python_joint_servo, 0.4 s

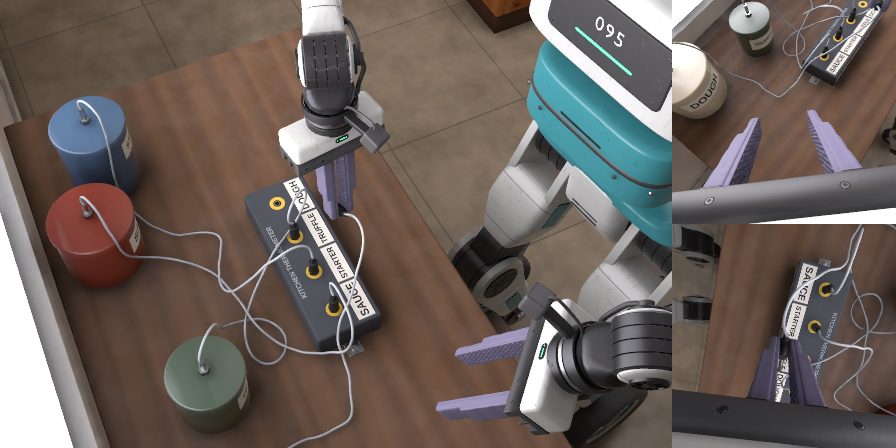R joints 110 30 -109 94 -71 75 -28, 479 -106 149, 0 9 -100, 100 -3 0, 13. L joints 109 65 -104 105 -70 56 -19, 523 213 204, 33 -49 -81, -82 -57 0, 60. Torso joints 340. Camera 849 465 1110, -30 -47 -83, -83 55 -1
right.servo_j([1.919, 0.516, -1.908, 1.647, -1.236, 1.314, -0.493])
right.gripper.move(0.013)
left.servo_j([1.897, 1.132, -1.818, 1.838, -1.228, 0.981, -0.337])
left.gripper.move(0.060)
torso.move(0.340)

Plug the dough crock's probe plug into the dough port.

right.servo_j([1.832, 0.894, -1.790, 1.668, -1.060, 1.107, -0.722])
right.gripper.move(0.000)
left.servo_j([1.898, 1.131, -1.818, 1.838, -1.229, 0.982, -0.335])
